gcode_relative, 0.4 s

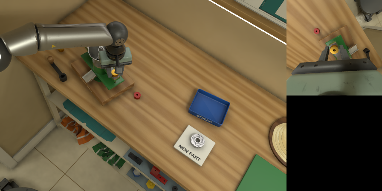R 694 -89 145, -1 0 -100, -79 61 1, 36. Base. Camera 228 -472 1052, 44 23 -87, 60 -79 10

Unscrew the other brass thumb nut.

G91 G1 X0.1 Y0.0 Z0.3 A0.1 B0.0 C-9.6 S0.0
